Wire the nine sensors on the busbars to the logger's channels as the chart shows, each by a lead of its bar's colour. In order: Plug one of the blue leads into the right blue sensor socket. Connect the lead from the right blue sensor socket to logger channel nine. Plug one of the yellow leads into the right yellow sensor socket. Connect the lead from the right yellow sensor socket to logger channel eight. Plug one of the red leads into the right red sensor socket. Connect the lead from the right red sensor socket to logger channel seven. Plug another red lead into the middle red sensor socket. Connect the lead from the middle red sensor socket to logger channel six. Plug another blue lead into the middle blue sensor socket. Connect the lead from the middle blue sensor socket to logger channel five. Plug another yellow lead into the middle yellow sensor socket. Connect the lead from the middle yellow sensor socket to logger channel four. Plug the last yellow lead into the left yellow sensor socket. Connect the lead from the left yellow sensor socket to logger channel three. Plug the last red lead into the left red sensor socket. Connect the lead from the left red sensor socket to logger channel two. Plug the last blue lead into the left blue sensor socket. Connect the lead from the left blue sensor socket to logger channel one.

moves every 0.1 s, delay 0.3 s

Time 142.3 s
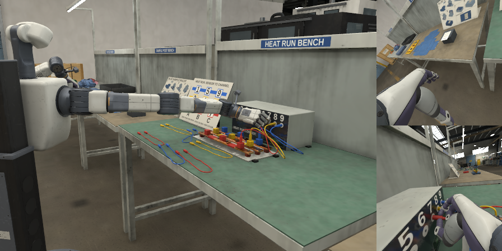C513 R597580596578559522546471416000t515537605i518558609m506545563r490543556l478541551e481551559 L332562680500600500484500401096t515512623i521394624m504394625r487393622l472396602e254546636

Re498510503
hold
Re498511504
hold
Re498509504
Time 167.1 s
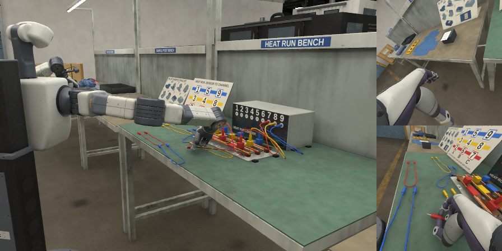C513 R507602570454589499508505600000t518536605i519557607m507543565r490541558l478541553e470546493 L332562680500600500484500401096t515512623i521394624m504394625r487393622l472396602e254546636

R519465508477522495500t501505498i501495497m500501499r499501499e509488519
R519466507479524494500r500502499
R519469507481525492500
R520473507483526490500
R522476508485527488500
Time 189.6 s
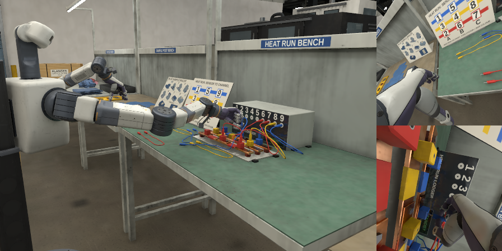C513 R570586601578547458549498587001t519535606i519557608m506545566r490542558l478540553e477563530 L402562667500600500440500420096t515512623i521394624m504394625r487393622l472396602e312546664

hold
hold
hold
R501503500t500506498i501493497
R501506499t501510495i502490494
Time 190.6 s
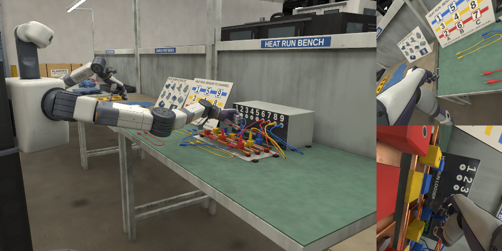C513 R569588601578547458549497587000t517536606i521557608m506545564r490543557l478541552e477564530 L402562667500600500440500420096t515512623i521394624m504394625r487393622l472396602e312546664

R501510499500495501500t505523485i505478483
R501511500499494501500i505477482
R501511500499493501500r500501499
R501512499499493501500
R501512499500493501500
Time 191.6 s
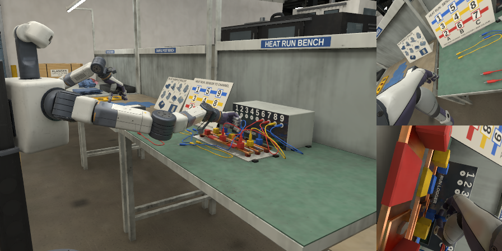C513 R569590601584547472533497594000t516537606i518558609m506546563r490543556l478541551e478565522 L401562667500600500440500420096t515512623i521394624m504394625r487393622l472396602e312546664

hold
hold
R502500501t504512494i503487492
R502498501t501500500i500499500
Rt500498500i500502500
R501499500t499496500i500505500
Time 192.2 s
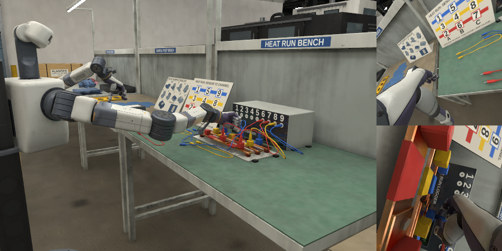C513 R569590601585547474531497595000t516537606i518557609m506546563r490543556l478541551e478565521 L401562667500600500440500420096t515512623i521394624m504394625r487393622l472396602e312546664

hold
R499498500
R491493503i499502500m500499503r500499502l500500501
R483486506t501500500m500499506r500496504l501499504
R479479508i500500499r500499505l501499503
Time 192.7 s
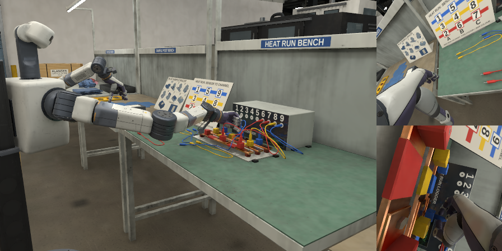C513 R569590601585547474531498595006t516532606i518562608m506546563r490543556l478541551e478565521 L402562667500600500440500420096t515512623i521394624m504394625r487393622l472396602e312546664

R479474507m500500506r500499503l501498505
R486473504m500499505r500501504l500500503
R493476502500500501500m500499505l500500503
R498485501m500500502r500501503l500500502
Rm500500501r500500502l501499502
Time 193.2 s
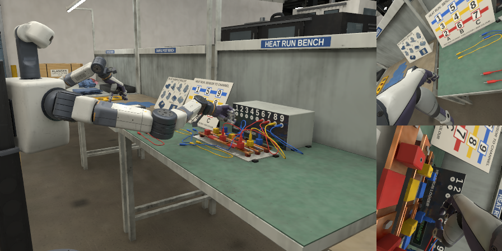C513 R560579604585546474531497595006t517532606i518562608m506544571r490541561l478539557e479562519 L402562667500600500440500420096t515512623i521394624m504394625r487393622l472396602e312546664

R500500500t501499500m500500501
Rr500499501
R500500500r500499501
B500500503
B500500511
Rr500500501 B500500524
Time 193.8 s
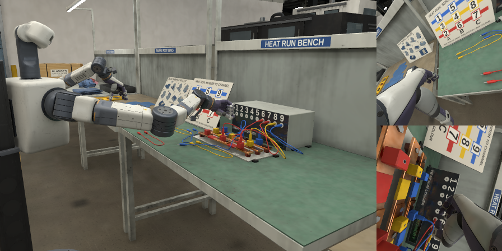C513 R560575604584547474531498595006t518532606i518562608m506543574r490541565l479539559e479560519 L402562667500600500440500420096t515512623i521394624m504394625r487393622l472396602e312546664

B500500537
B500500548
B500500558
B500500567
B500500573
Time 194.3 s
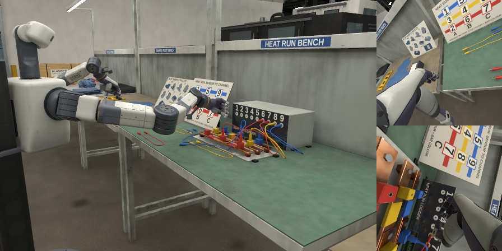C513 R551575626586547483521498598006t518532606i518562608m506543574r490540566l479539559e480560534 L388562673500600500449500414096t515512623i521394624m504394625r487393622l472396602e298546661

B500500575
B500500577
B500500577
B500500573
B500500568
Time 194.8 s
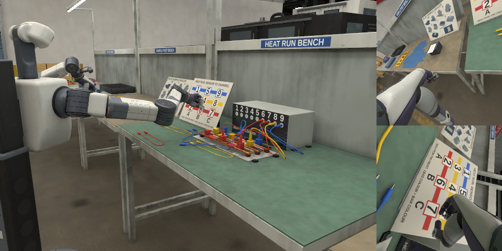C513 R518575680588547506494498600006t518532606i518562608m506543574r490540566l479539559e474560571 L348562680500600500473500404096t515512623i521394624m504394625r487393622l472396602e265546645

B500500561
B500500553
B500500541
B500500529
B500500518
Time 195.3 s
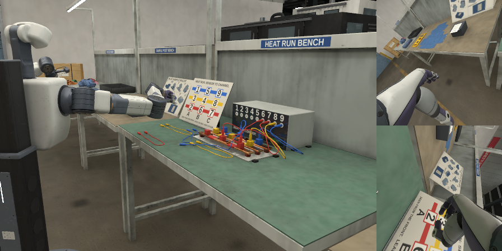C513 R476575718584547528470498595006t518532606i518562608m506543574r490540566l479539559e460560602 L312562678500600500498500400096t515512623i521394624m504394625r487393622l472396602e240546623

hold
hold
hold
hold
hold
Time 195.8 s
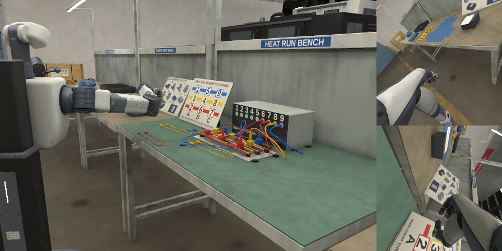C513 R465575726582547533464498593006t518532606i518562608m506543574r490540566l479539559e456560609 L303562676500600500504500400096t515512623i521394624m504394625r487393622l472396602e235546617

R505502480497502502500
R512504459494505505500
R518506442492508509500
R519506436491509512500
R519507433490510514500
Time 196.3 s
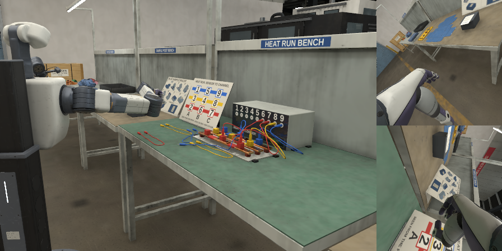C513 R467576718581551528467500594006t518532606i518562608m506543574r490540566l479539559e461560604 L303562676500600500504500400096t515512623i521394624m504394625r487393622l472396602e235546617

R519507432490511516500
R520507432491512519500
R520507431492512521500
R520508431494512522500
R520507432495511523500
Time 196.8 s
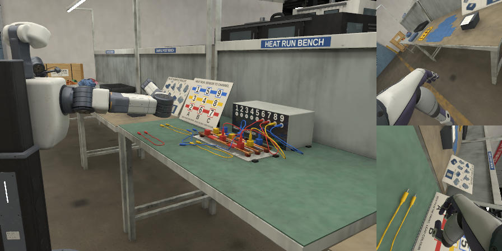C513 R477581684569572506482509598006t518532606i518562608m506543574r490540566l479539559e475555581 L303562676500600500504500400096t515512623i521394624m504394625r487393622l472396602e235546617

R520507433497511524500
R520507432499511524500e500462430
R520507431501510524500e493466430
R520507430503510524500e486471430
R520508431504509523500e481478433
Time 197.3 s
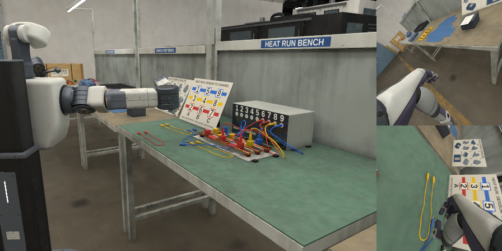C513 R486585649536593490497512599006t518532606i518562608m506543574r490540566l479539559e481538548 L303562676500600500504500400096t515512623i521394624m504394625r487393622l472396602e235546617

R520508431505509522500e478488439
R521507431506509520500e476501441
R520508432506508518500
R518510437506506516500
R515513445505505513500
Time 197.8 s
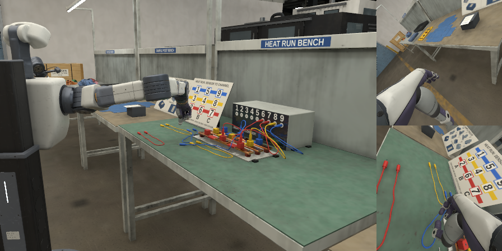C513 R495589614497600495510505599006t518532606i518562608m506543574r490540566l479539559e471530515 L303562676500600500504500400096t515512623i521394624m504394625r487393622l472396602e235546617

R511519460504503509500
R507521476502502505500
R503515490
hold
hold
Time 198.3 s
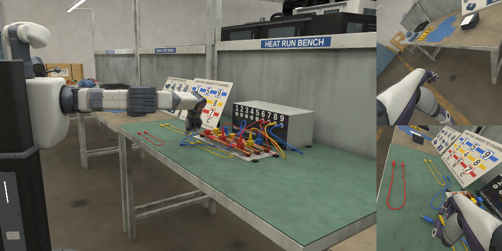C513 R501597590477597505517499599006t518532606i518562608m506543574r490540566l479539559e463539499 L303562676500600500504500400096t515512623i521394624m504394625r487393622l472396602e235546617

hold
R500500500
hold
hold
R496507506500499500500
R492515511500498501500
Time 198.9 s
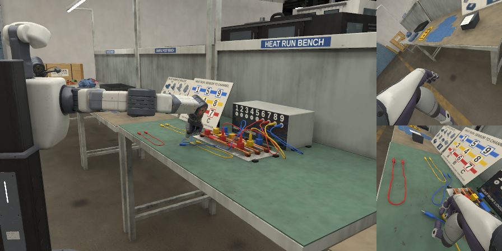C513 R501599589476597504517500598006t518532606i518562608m506543574r490540566l479539559e463539499 L303562676500600500504500400096t515512623i521394624m504394625r487393622l472396602e235546617

R491519512
R493519509
R496517505
R498514502
R500508500
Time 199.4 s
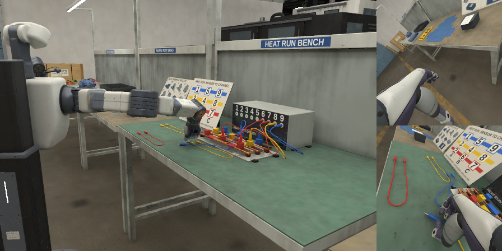C513 R498605593475597504515500599006t518532606i518562608m506543574r490540566l479539559e465541501 L303562676500600500504500400096t515512623i521394624m504394625r487393622l472396602e235546617

hold
Rt499500501
hold
Ri499500501
hold
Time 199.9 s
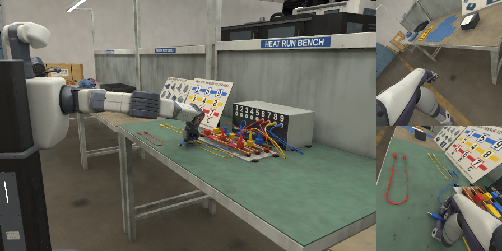C513 R498609594476597504516500599006t518532606i518562607m506543574r490540566l479539559e465542502 L303562676500600500504500400096t515512623i521394624m504394625r487393622l472396602e235546617

Rt499500501
hold
hold
hold
hold
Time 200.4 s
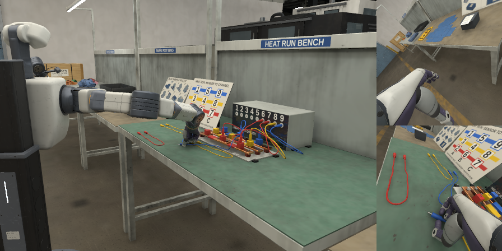C513 R498609594476597504516500599006t518532606i518562608m506543574r490540566l479539559e465542502 L303562676500600500504500400096t515512623i521394624m504394625r487393622l472396602e235546617

Rt500505500i501495500
hold
Ri501495500
Rt500498500i500499500
Rt500500498i500497498m500500499r500500499l500500499
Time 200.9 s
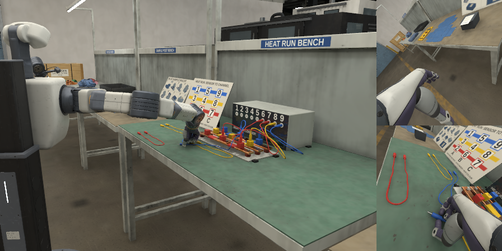C513 R498609594476597504516500599001t518535606i518559608m506543574r490540566l479539559e465542502 L303562676500600500504500400096t515512623i521394624m504394625r487393622l472396602e235546617

Rt500503498i501495497m500500497r500500497l500500497
Rt500504498l501500497
Rt500505498m500500497r500500497
Ri500496499m500500497r500500497l501501497
Rt500504499m500500497
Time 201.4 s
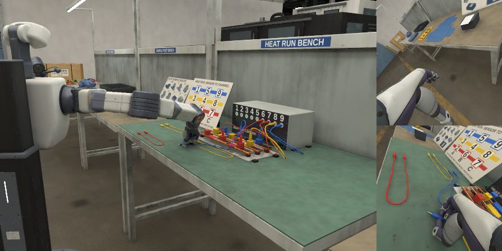C513 R498609594476597504516500599001t518534605i519557607m506543572r490540564l479539557e465542502 L303562676500600500504500400096t515512623i521394624m504394625r487393622l472396602e235546617

Rt500505499m500500497r499500497
Rm500500497r499500497l500500498
R500498500m500500497l500500498
R500482500497502500500t501504498m500500497r500501497
R501463500494506499500m500500497l500501499
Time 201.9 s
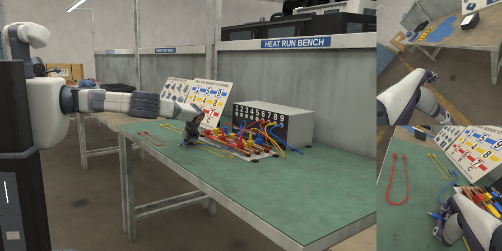C513 R498609593476597504516500599000t518535606i518557607m507543568r490540560l479540554e465542502 L303562676500600500504500400096t515512623i521394624m504394625r487393622l472396602e235546617

R504451500488514498500t501502499i501498499m500501498
R509450501483521496500i500497499m500501500r500502500l500501500
R517458504483526495500t500503498
R525467506485529493500t500504498i500496498r500501500
R532478507489530492500m500500499r500501499l500501499
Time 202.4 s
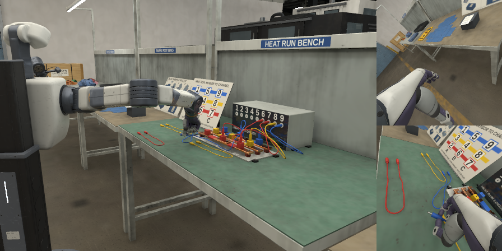C513 R500591593478597493533514593001t518535606i519558608m507544564r490542557l479541552e464526504 L303562676500600500504500400096t515512623i521394624m504394625r487393622l472396602e235546617

R535486506491530491500
R535493506494530490500
R535496506496531488500t501505498i501495497m500501499
R534497505499531487500r499500499
R533498505500530486500
